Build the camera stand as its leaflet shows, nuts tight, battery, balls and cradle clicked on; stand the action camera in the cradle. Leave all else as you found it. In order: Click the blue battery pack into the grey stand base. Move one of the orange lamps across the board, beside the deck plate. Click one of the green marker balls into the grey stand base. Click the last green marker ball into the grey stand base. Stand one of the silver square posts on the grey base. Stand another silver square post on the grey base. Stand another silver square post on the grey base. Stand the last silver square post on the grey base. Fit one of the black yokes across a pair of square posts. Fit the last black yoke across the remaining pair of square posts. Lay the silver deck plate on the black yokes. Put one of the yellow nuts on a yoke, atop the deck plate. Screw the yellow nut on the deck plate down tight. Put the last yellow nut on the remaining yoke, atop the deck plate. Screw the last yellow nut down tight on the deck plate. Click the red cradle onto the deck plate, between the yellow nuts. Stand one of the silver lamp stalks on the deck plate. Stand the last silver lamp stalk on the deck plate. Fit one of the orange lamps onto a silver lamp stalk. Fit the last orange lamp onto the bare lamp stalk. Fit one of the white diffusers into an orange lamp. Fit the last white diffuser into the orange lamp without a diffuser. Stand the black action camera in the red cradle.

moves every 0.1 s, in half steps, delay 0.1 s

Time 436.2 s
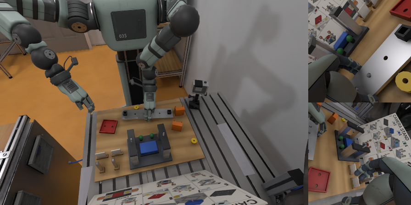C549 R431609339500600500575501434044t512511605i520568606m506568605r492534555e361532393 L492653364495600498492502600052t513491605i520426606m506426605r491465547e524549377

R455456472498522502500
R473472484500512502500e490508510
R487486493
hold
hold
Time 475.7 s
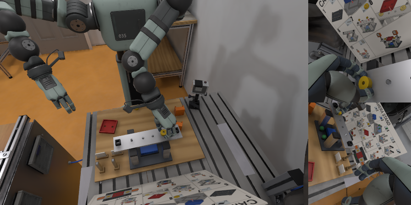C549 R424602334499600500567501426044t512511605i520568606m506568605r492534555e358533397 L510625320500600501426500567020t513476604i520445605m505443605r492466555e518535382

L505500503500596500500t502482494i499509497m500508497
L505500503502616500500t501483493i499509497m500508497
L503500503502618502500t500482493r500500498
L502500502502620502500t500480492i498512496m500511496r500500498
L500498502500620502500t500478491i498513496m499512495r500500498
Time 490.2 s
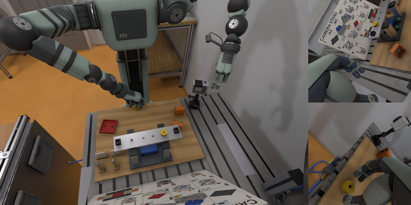C549 R476649372500600499599500513037t513514604i520564605m505564605r492534555e404551356 L561603365500600500532500595044t513489604i520432605m505432605r492466555e575512445

R498516502t500508500i500492500m500492500
R500510502t500511500i500490500m500489500
Rt500503500i500499500m500499500
Rt500507499i499497500m500497499r500500499
Rt501511497i499496499m500495498r500500497
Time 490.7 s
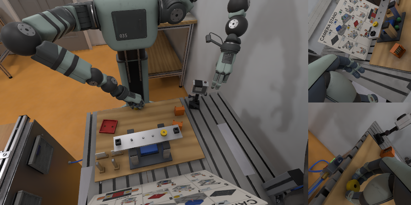C549 R476652372500600499599500513021t513523604i520557605m505557605r492534555e405553355 L561603365500600500532500595044t513489604i520432605m505432605r492466555e575512445

Rt501512497i499494499
Ri500494499m499493498
Rr500500498
Rt500511497r500500498
Rr500500498
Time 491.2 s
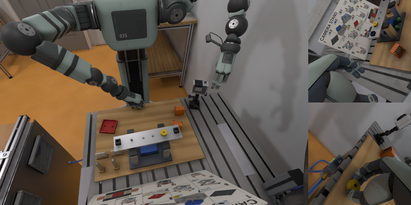C549 R476652372500600499599500513016t513525604i520554605m505555605r492534551e405553355 L561603365500600500532500595044t513489604i520432605m505432605r492466555e575512445

Rr500500498
hold
R498496502r500501498
R498484502
R498468500
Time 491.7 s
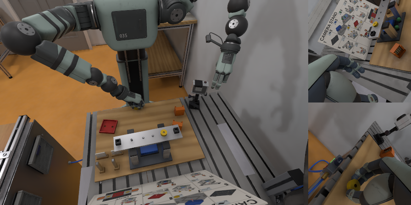C549 R476650372500600499599500513016t513525604i520554605m505555605r492535548e404552356 L561603365500600500532500595044t513489604i520432605m505432605r492466555e575512445

R499444485500498500500
R500428469500494500500r500501499
R502428445500490500500e484446519
R503436421500486500500e490460516
R504446407500484502500e504474509
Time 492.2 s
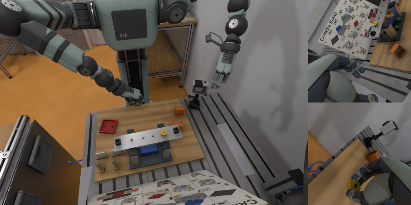C549 R477633360500600499598500520016t513525604i520554605m505555605r492536547e401538360 L561603365500600500532500595044t513489604i520432605m505432605r492466555e575512445

R505454403500480502500
R505460401500480500500
R505464401500480500500
R503464400500480500500
R503464400500482500500
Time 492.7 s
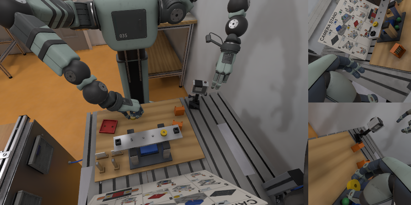C549 R478622333500600499592501538016t513525604i520554605m505555605r492536547e409536359 L561603365500600500532500595044t513489604i520432605m505432605r492466555e575512445

R503470409500486500500
R503478421500490500500
R502492445500494500500
R499502469
R499504487
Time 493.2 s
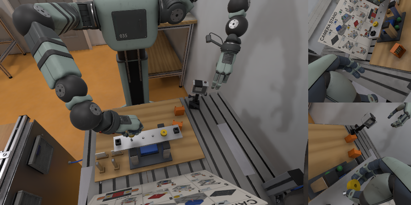C549 R480618314500600499589501546016t513525604i520554605m505555605r492536547e420543356 L561603365500600500532500595044t513489604i520432605m505432605r492466555e575512445

hold
hold
hold
hold
R496504501502500500500i498495498m501494498
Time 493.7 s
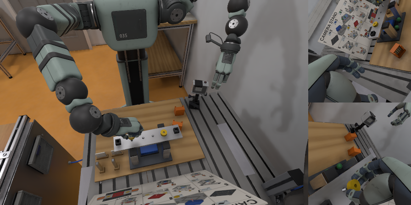C549 R480618314500600499589501546016t513525604i520554605m505555605r492536547e421544356 L561603365500600500532500595044t513489604i520432605m505432605r492466555e575512445

R494508501506500499500
R494510501506500499500
R496508501
R498508502502500500500
R498506502
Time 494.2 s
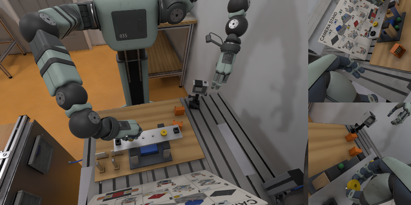C549 R479621313500600503589499546016t513525604i519554605m506555605r492536547e422547355 L561603365500600500532500595044t513489604i520432605m505432605r492466555e575512445

R498506502
R498506502
R497508503
R497508503
R498506502
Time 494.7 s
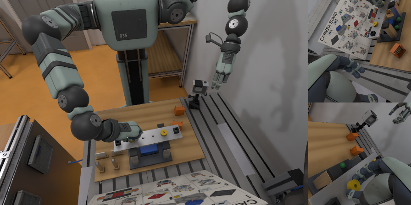C549 R479623313500600503589499546016t513525604i519554605m506555605r492536547e422548355 L561603365500600500532500595044t513489604i520432605m505432605r492466555e575512445

R498506502
R498498502
hold
hold
hold
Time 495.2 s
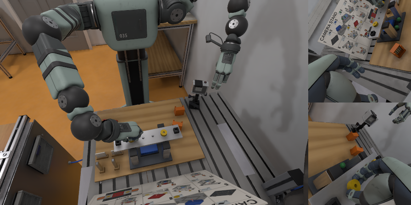C549 R479623313500600503589499546016t513525604i519554605m506555605r492536547e422548355 L561603365500600500532500595044t513489604i520432605m505432605r492466555e575512445

hold
hold
R498502502496546499500t500513496m499493498
R498502502494592501500t500514496i500494499
R495502503496608501500
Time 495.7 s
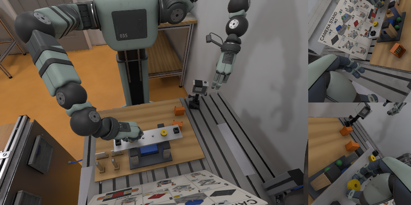C549 R479623313500600501599500514016t513525604i519554605m505555605r492536547e413544356 L561603365500600500532500595044t513489604i520432605m505432605r492466555e575512445

R496504501498610502500m500492497
R498504502500610500500
R498504502500610500500e502490502
R498504502500610502500
R498506502502610502500
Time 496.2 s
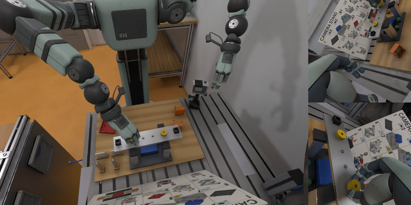C549 R479623313500600500563500422016t512525604i520553605m506555605r492536547e409539358 L561603365500600500532500595044t513489604i520432605m505432605r492466555e575512445

R498504502500610502500
R498504502500610502500e615512500
R498506502500610502500
R495506503502602502500t502511497i499496499m500494498e630518524
R495504503500564502500t501504499i500499500m500498500e591504526
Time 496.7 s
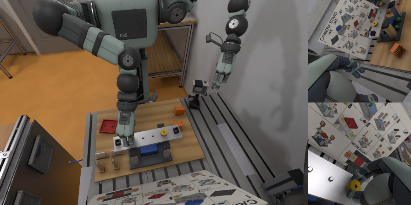C549 R480623313500600500463500407016t512525604i520553605m506555605r492536547e438540360 L562603365500600500532500595044t513489604i520432605m505432605r492466555e575512445

R497504503500522500500t500499500i500501500m500501500
R495504503502500500500e513494507
R495504503502488500500t500499500i500501500m500501500e501486506
R495502503500448500500i500501500m500501500
R497500503500406500500t500498500i500503500m500503500
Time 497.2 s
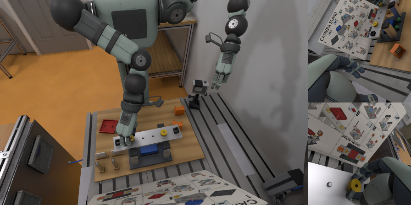C549 R480624313500600500476500403020t512523604i520555605m506556605r492536547e439536362 L562603365500600500532500595044t513489604i520432605m505432605r492466555e575512445

R495498503500386498500t500496500i500504500m500503500
R493498503500382498500
R496498501500382498500t500498500
R500496500500380498500
R502494498501380496500
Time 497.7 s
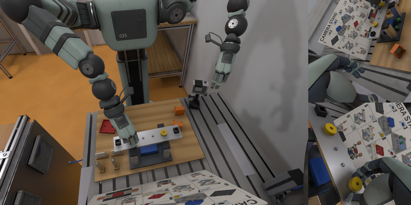C549 R479624313499600501575501433027t512519604i520559605m506559605r492536547e412534360 L561603365500600500532500595044t513489604i520432605m505432605r492466555e575512445

R500496500499380496500r500499504
R498498500498382498500t501500500i500501500r500498505
R498496500500382498500t501502500i500498500m499498500r500498508
R498496502500384498500t501505500i500495500m499495500
R497498503500392498500m500495500
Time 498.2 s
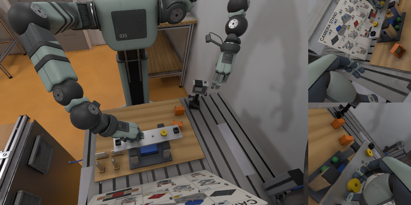C549 R479623313500600500593500538024t512521604i520557605m505557605r492533555e421545356 L561603365500600500532500595044t513489604i520432605m505432605r492466555e575512445

R497498503500432500500i499499500m500499500
R495498505500476500500t500506498i499498499m500498499r500501499
R495498505t501512496i499495498m500496498r500500497
Rt501514496i499493498m500494498
Ri499492498m500493497
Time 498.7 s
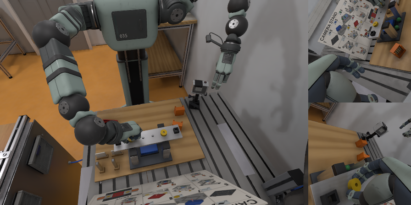C549 R479623313501600500577500564017t513525604i520555605m505555605r492534553e427552355 L561603365500600500532500595044t513489604i520432605m505432605r492466555e575512445

Rr500500498
R500498502502520500500t502519493i499489497m499490496r500500498
R500498502502566502500t502524491i498488496m499488496r500500498
R498498502500600502500i498488496r500500498e428438511
R497498503498614502500t502523491r500500498
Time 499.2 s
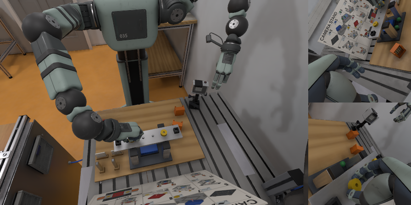C549 R479623313499600501599500515015t512526604i520553605m504554605r492534550e418543356 L561603365500600500532500595044t513489604i520432605m505432605r492466555e575512445

R498498502500618502500t502520493i499490497m500491496r500500498
R500498502500618502500t502516495i499493498m501492497r500501498
R500498502498616502500t502512497i499495499m501494498
R500500502498616502500t502509497i499496499m500496498e531480507
R500500502498618502500t502506498i500497499r500501499
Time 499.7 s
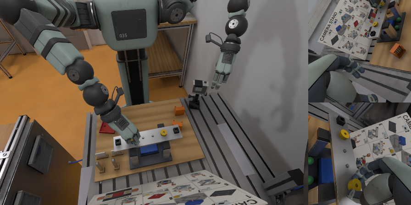C549 R479624313499600501566501425016t512525604i520554605m505555605r492534548e413533360 L561603365500600500532500595044t513489604i520432605m505432605r492466555e575512445

R500500500498618502500t502504499i500498500m500497499
R500500500498618502500t502505499i500497499m500496499
R500500500500620502500t502511497i499495499m500494498r499501501
R500500502500600502500t501508498i499497499m500496499
R500500502500554502500t500502500i499500500m500500499r500499500
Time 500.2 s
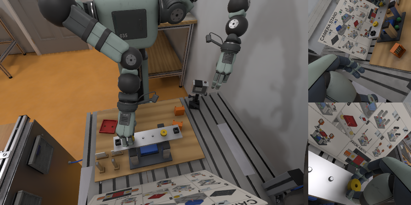C549 R480623313500600501467500406017t512524604i520554605m505555605r491536548e442537363 L562603365500600500532500595044t513489604i520432605m505432605r492466555e575512445

R498500502500514500500t500499500i500501500m500501500r501499499
R497498503500498500500i500502500m500501500
R497498503500476500500t501499500m500501500
R498500502500434500500t500499500i500502500m500502500e432480485
R498500502500398498500t500497500i500503500m500503500
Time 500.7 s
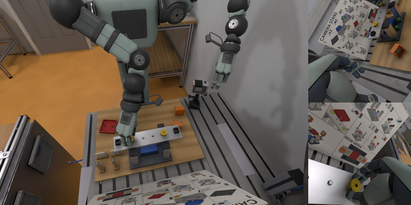C549 R480624313499600501483500401021t512522604i520556605m505557605r492535547e437535362 L562603365500600500532500595044t513489604i520432605m505432605r492466555e575512445

R496498501500386498500
R495498503500384498500i500502500m500501500r500500501
R498498502503382497500r500499504
R500498500501382496500t500499500i500501500r500499505
R500496500501382496500r500499505
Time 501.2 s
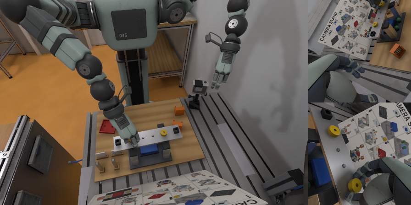C549 R479624313499600501585501448026t512520604i520559605m505559605r492534551e412534360 L561603365500600500532500595044t513489604i520432605m505432605r492466555e575512445

R498496500500380498500m500501500r499500504
R498498500500380498500t501499500r499500503
R498498502501384496500t501503500i500497500m500498500r500500502
R498498502501388496500t501505500i500495500m500496500
R497498503500404498500m500495500r500500501
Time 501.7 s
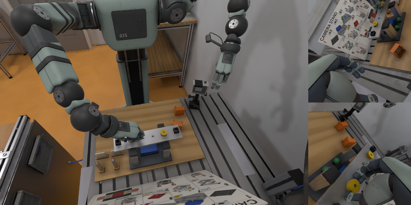C549 R479623313500600500590500544023t513521604i520557605m505558605r492534555e422546356 L561603365500600500532500595044t513489604i520432605m505432605r492466555e575512445

R497498505502446500500t500501500i500499500m500499500
R497498503502500500500t501512496i499495498m500496498r500500499
R497500503500556502500t502524491i498489496m499490496r500500497
R495498505500592502500t502522492e432440510
R495498505500610502500i498489497
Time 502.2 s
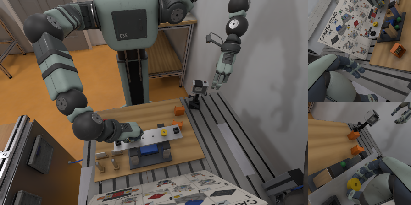C549 R479623313499600501595500530015t512526603i520555605m505554604r492534553e419544356 L561603365500600500532500595044t513489604i520432605m505432605r492466555e575512445

R499498504498616502500t504523491i498487496m500491496r500500498e437456517
R500498502498618502500t504525489i499486495m500490495r500500498
R500500502500618500500t505527488i498484495m500488495r500500498
R500500502500618500500t504525490i498485495m500489496r500500498
R500500502500618502500t504522492i498487496m500491497r500500498
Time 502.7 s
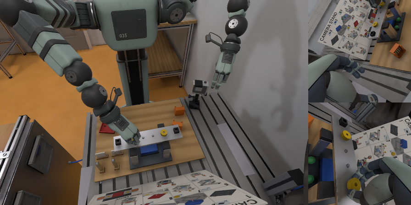C549 R479623313500600501570501428015t512526604i519554605m505553604r492534550e412534360 L561603365500600500532500595044t513489604i520432605m505432605r492466555e575512445

R502500502499620504500t504519494i499490497m500493498r500501498e596496502
R502500502497620503500t503514496i499492498m500495499r500501498
R500500500498618502500t503510497i499494498m500497499
R500500500498610502500t502507498i499497499m500498499
R502500502500570502500t501503500i500499500m500499500
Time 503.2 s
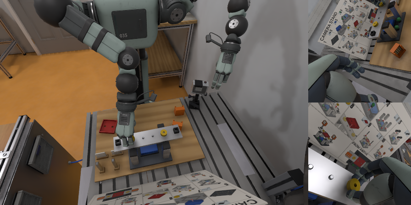C549 R479623313500600500469500405016t512524604i520554605m505553604r492535548e441537362 L562603365500600500532500595044t513489604i520432605m505432605r492466555e575512445

R499500504t500501500i500501500m500501500r500500501
R495500503500502500500t500501500
R496500501500488500500t501500500i500501500m500501500
R498500502500448500500i500501500m500501500
R498500502500406498500t501498499i500503500m500503500
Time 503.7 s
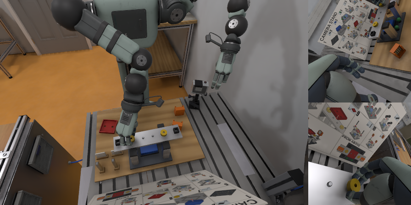C549 R480623313499600500476500403020t512523605i520556605m505555605r492535549e439536362 L561603365500600500532500595044t513489604i520432605m505432605r492466555e575512445

R497500503502386498500t500496499i500504500m500505500
R495498503502382498500e380494488
R498498502501382496500t500497500i500501500r500499501
R498498502501382496500m500501500r500499504
R500498500501382496500r500499505
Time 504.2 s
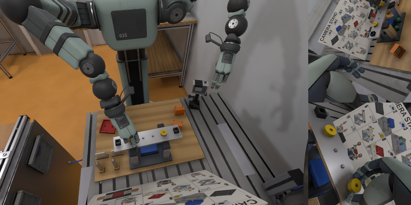C549 R479624313499600501575501433028t512519604i520559605m505560605r492534550e412534360 L561603365500600500532500595044t513489604i520432605m505432605r492466555e575512445

R500498500501380496500r500500505
R498498500500380498500i500501500
R496498501500382498500t501501500i500499500m500499500r500500502
R498498502500386498500t501504500i500496500m500496500r500500501
R498498502500394498500
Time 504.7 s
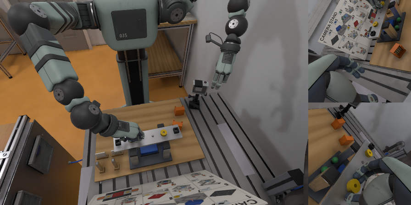C549 R479623313500600500593500538026t513520604i520558605m505559605r492534555e421545356 L561603365500600500532500595044t513489604i520432605m505432605r492466555e575512445

R497498503502430498500t500504500i500496500m500496500
R497498505502474500500t500503500m500497500
Rt500504499i500497499
Rt502519494i498490497m500492497r500500498
Rt504532486i497483494m500486493
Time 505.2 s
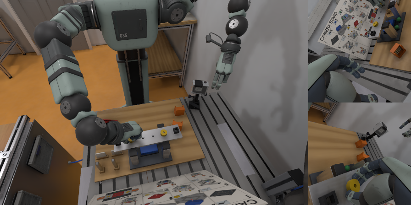C549 R479623313500600500576500565017t513524604i520555605m505554605r492534555e428552355 L561603365500600500532500595044t513489604i520432605m505432605r492466555e575512445

Rt505533484i497482493m499485492r500500497
Rt504531485i498481493m499484493
R499498504500520500500t503526489i499483494m499487494r500500498
R497498503498564500500t503522491i499486496m501490496r500500498
R495500503498598500500t502516494i498490497m501493497r500500498
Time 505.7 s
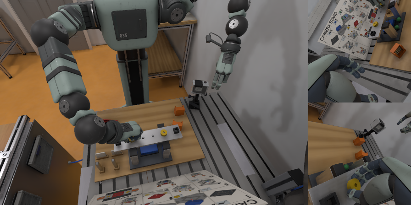C549 R479623313500600500589500546014t512526604i521553605m504552604r492534551e423547356 L562603365500600500532500595044t513489604i520432605m505432605r492466555e575512445

R495502503498610500500t502511497i497493498m501496499r500500498e423452514
R498502502500616500500t502507498i498495498m501497499r500500498
R498502502500618502500t502504499i498496499m501498500r500501498
R500502502500618502500t502503500i499497500m500499500
R500504502500618502500t503505499i499496499m500498499e530482504
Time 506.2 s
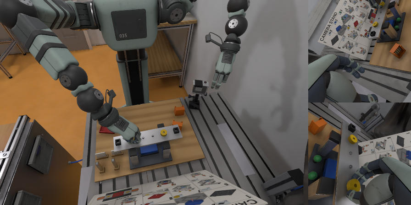C549 R479623313500600500582500443017t512524604i520554605m505554605r492534548e410535360 L561603365500600500532500595044t513489604i520432605m505432605r492466555e575512445

R499504504500618502500t503510497i499494498m500496498r500501499
R499504504500618502500t503509498
R500502502500618502500t503509498r500501499
R500502500500618502500t504514496i498491498m499493498
R500502502498604502500t502511497i499494498m500496498
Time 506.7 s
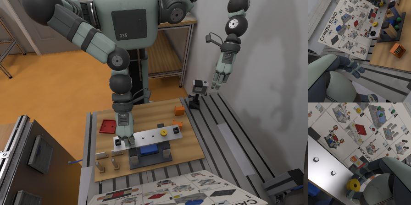C549 R479623313500600501485501401016t512524604i520553605m505553604r492536547e435535361 L561603365500600500532500595044t513489604i520432605m505432605r492466555e575512445

R499502504498558502500t500503499i500499500m500499500
R500502502500516500500t500500499i500501500m501501500
R498502502t500499500i500501500m500501500
R498502502500482500500i500502500m500502500
R500502502500438500500t501499500i500502500m500502500
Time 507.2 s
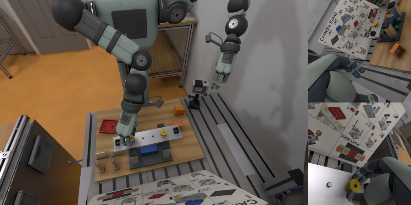C549 R479624313500600500466500406020t511522604i520555605m505554604r492536547e442537362 L561603365500600500532500595044t513489604i520432605m505432605r492466555e575512445

R497500503502400500500t501498500i500503500m500504500e393474483
R495498503502386498500t501497500
R496498501500384498500t500498500i500502500r500499501
R498496502500382498500r500499504
R500496502501382496500i500501500m500501501
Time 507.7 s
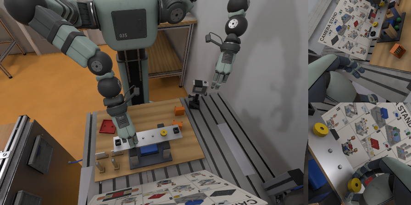C549 R479624313499600501562501422026t512520604i520558605m505558604r492535548e414534360 L561603365500600500532500595044t513489604i520432605m505432605r492466555e575512445

R500496500501382496500r500499505
R498498500500382498500t500499501r500499504
R498498500500382498500r500499504
R498498500500384498500t501501500i500498500m500497500
R498498502500386498500t501505500i500495500m500495500
